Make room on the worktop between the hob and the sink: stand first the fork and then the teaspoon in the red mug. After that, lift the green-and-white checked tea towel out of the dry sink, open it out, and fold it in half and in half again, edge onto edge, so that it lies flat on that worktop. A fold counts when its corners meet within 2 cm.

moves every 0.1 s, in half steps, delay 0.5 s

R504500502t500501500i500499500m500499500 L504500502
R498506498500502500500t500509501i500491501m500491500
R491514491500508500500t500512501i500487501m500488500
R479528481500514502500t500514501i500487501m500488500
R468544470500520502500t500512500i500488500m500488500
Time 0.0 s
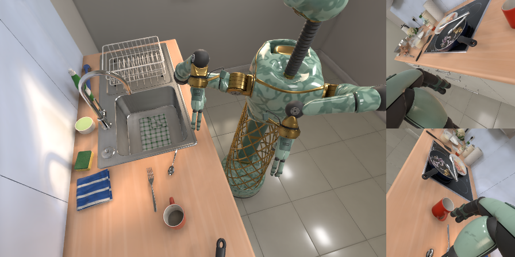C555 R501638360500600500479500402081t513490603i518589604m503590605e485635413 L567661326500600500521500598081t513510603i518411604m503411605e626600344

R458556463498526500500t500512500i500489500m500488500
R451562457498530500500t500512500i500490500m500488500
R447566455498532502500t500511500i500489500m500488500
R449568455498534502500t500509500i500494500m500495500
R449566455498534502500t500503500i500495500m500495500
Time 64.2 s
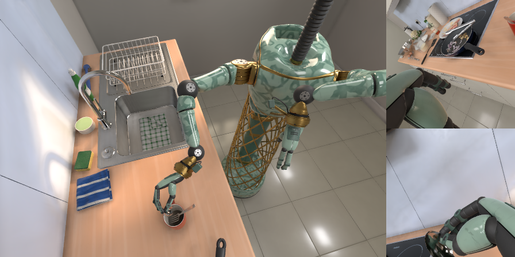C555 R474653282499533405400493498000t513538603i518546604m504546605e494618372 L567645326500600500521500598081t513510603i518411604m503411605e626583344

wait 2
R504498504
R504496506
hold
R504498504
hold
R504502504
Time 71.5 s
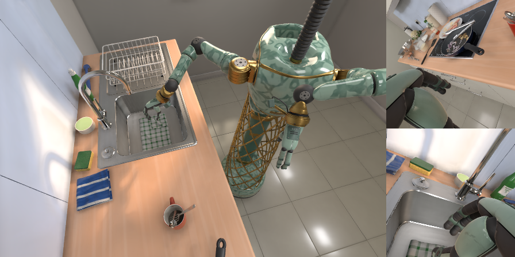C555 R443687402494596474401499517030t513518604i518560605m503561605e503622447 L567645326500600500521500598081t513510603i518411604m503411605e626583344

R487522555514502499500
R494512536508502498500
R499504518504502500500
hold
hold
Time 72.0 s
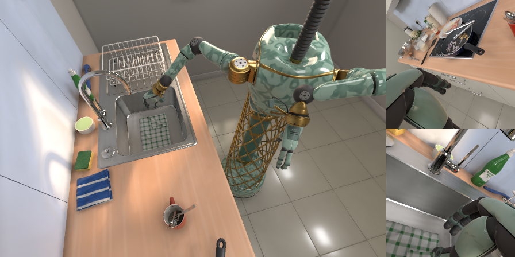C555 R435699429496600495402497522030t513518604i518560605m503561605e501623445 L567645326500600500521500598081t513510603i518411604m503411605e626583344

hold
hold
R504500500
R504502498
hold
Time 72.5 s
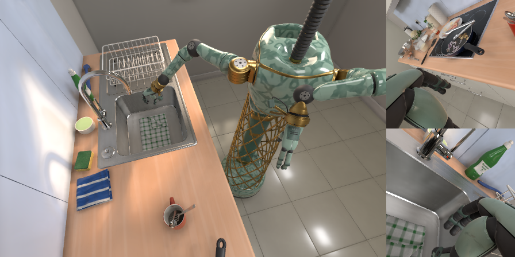C555 R433701436497600501403496522030t513518604i518560605m503561605e499624443 L567645326500600500521500598081t513510603i518411604m503411605e626583344

hold
hold
R506502500 L504504502
R506512500e496516496 L504512502e492512502
R504524500e496528496 L504526502e494526502
R504536500e494540494 L502538502e492538502
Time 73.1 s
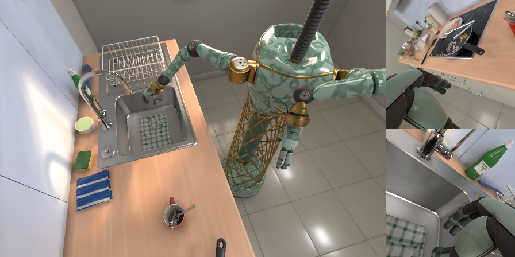C555 R433702436496600501403496522030t513518604i518560605m503561605e499624443 L567645326500600500521500598081t513510603i518411604m503411605e626583344

R504548500e494548494 L502548500e490544499
R504550500e494550494 L504550500e492544498
R504542500e494544494 L504544502e492542500
R504538502e496540496 L504538502e494540502
R504538502e496542496 L504538502e494540502
R506538500e496542496 L504538502e494540500
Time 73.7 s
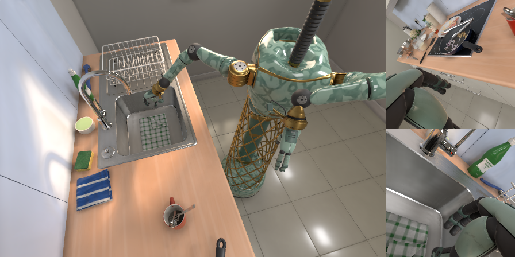C555 R433709435496600501403496522030t513518604i518560605m503561605e499633443 L567652326500600500521500598081t513510603i518411604m503411605e626591343

R506538500e496540496 L504538502e492540500
R504536500e494538496 L502538502e494540502
R502538500e494542494 L502542502e494542502
R504540500e496544496 L502540502e494542502
R504540500e496542496 L504540502e494542500
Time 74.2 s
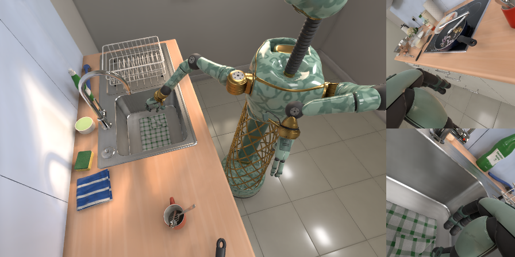C555 R433721436496600501403496522030t513518604i518560605m503561605e499644443 L567664326500600500521500598081t513510603i518411604m503411605e626602343

R504534500e496538498 L504534502e496540502
R504522500e498528498 L504522500e498532504
Re498512498 L504508500
L504502502
hold
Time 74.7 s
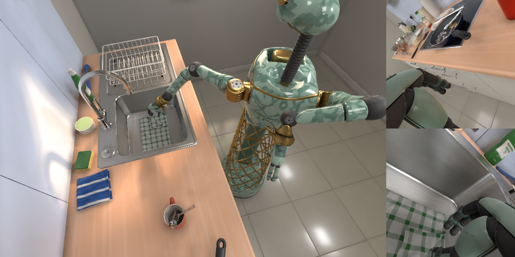C555 R433732435497600501403496522030t513518604i518560605m503561605e499655443 L567675326500600500521500598081t513510603i518411604m503411605e625614343

hold
hold
R500510502
R496522502
R492536502
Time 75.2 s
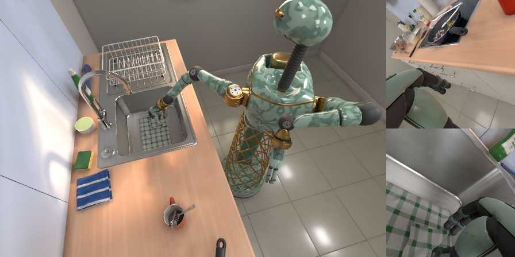C555 R433736436496600501403496522030t513518604i518560605m503561605e499659443 L567679326500600500521500598081t513510603i518411604m503411605e626618344

R490544501
R492544502
R496542502
R502534500
R504522498
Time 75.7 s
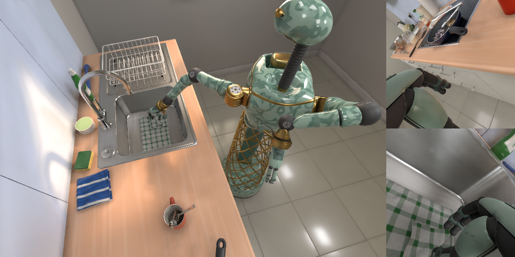C555 R431741436497600501403497522030t513518604i518560605m503561605e497662441 L567679326500600500521500598081t513510603i518411604m503411605e626618344

R506510500
hold
hold
hold
hold
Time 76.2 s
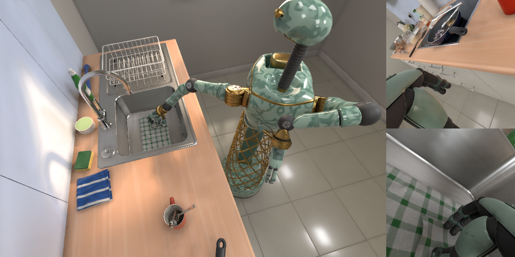C555 R429752436496600501403496522030t513518604i518560605m503561605e494671434 L567679326500600500521500598081t513510603i518411604m503411605e626618344

hold
R508496498
hold
R508498500
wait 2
R506500500
R506504500
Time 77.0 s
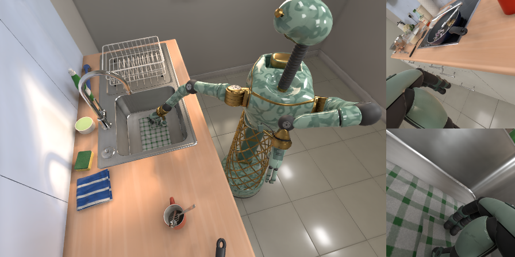C555 R429752436496600501403496522030t513518604i518560605m503561605e494672435 L567679326500600500521500598081t513510603i518411604m503411605e626618344

R506508498
R506508500
R506506500
R506506500
R506508500
R506498500
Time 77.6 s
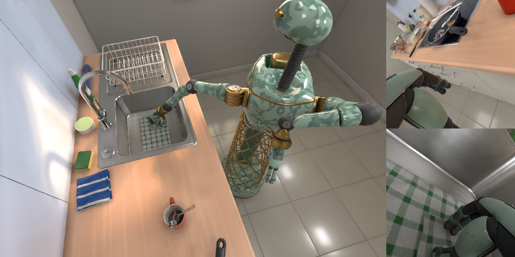C555 R429753436497600501403496522030t513518604i518560605m503561605e495673434 L567679326500600500521500598081t513510603i518411604m503411605e626618344

hold
hold
hold
hold
hold
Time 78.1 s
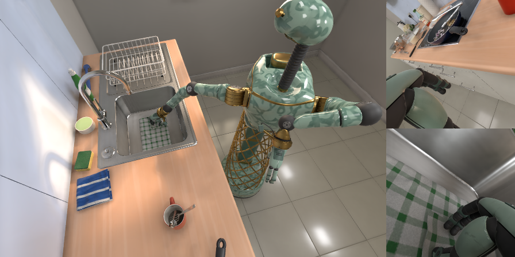C555 R430754436496600500403496522029t513519604i518561605m503561605e494674433 L567679326500600500521500598081t513510603i518411604m503411605e626618344

Rt500502500i500498500m500498500
Rt500505500i500496500m500496500
Ri500495500
R504500500i500495500m500496500
Rt500504500i500495500m500496500
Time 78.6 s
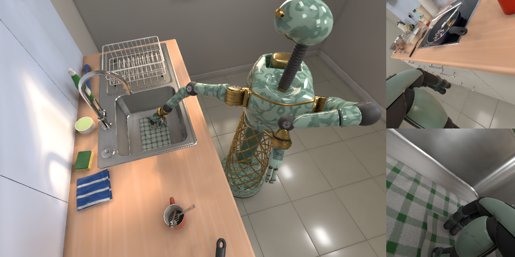C555 R430754436497600501403497522030t513518604i518560605m503561605e494674433 L567679326500600500521500598081t513510603i518411604m503411605e626618344

Rt500504500i500495500m500496500
R504502500t500504500i500495500m500496500
Rt500505500i500494500m500496501
Rt500505500i500494500m500496501
Rt500506500i500493500m500495500
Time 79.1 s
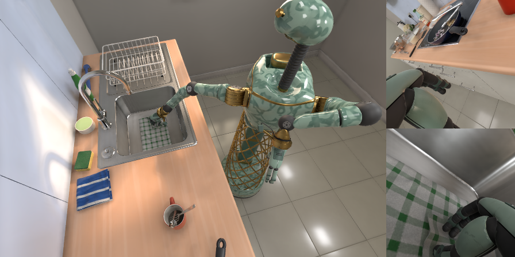C555 R430754436497600500403497522020t513522604i518555605m503555605e494674433 L567679326500600500521500598081t513510603i518411604m503411605e626618344

Rt500507499i500492499m500494499
R504502502t500507499i500491498m500494499
Rt501508500i500491498m500495500
R504500502t501506500i500493498m500496500
Rt501507499m500495500
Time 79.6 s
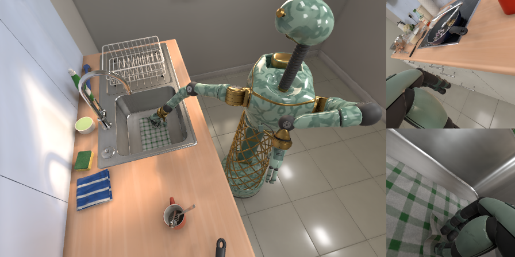C555 R430754436496600500403496522011t512526605i518549607m503549606e494674433 L567679326500600500521500598081t513510603i518411604m503411605e626618344

Rt501508499m500495500
R504502500t501508499
Rt501509499
Rt502513495i498492496m501496497
R504502502t504526489i497485492m501491495
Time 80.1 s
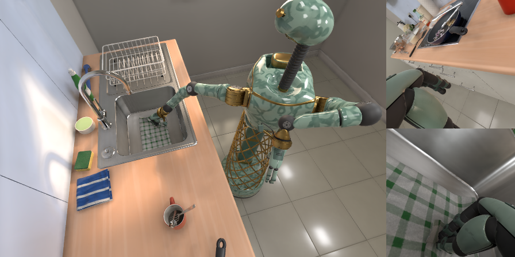C555 R430754436497600500403497522000t512532605i518540605m503542605e494674433 L567679326500600500521500598081t513510603i518411604m503411605e626618344

Rt506535481i496479488m501488493
Ri497480488
hold
hold
hold
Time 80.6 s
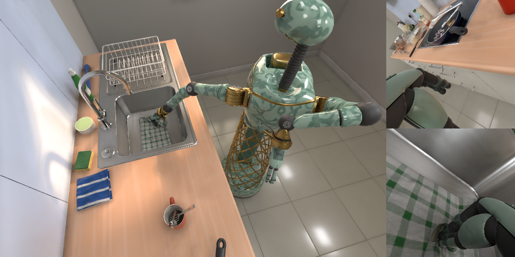C555 R430754436497600501403496522000t511537605i517539604m504539605e494674433 L567679326500600500521500598081t513510603i518411604m503411605e626618344

R504502500
hold
hold
hold
hold
hold
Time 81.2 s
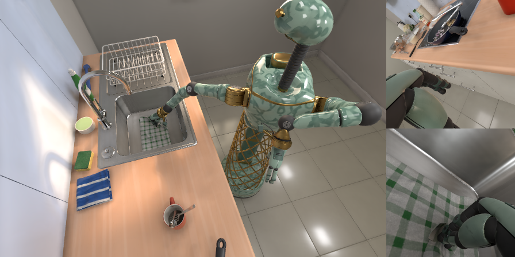C555 R429755436496600501403496522000t511540604i518537604m504538605e494675433 L567679326500600500521500598081t513510603i518411604m503411605e626618344

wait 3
R506488504
R508472506500500498500
R509458509
R511450509
R512454507
R512464505
